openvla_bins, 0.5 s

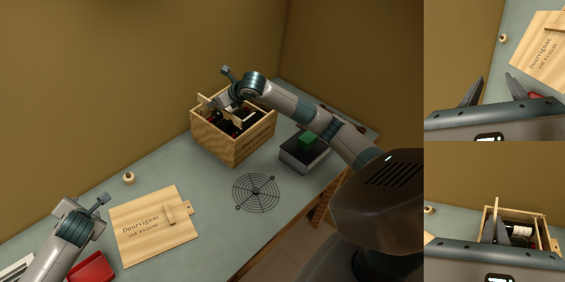R -1 -142 1170, -49 12 87, 71 -53 47, 8. L -380 202 920, -30 2 95, 76 61 23, 63. Base. Camera 989, -2 -68 -73

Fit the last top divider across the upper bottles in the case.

129 135 135 128 128 128 0 128 128 128 128 128 128 126 128 128 128
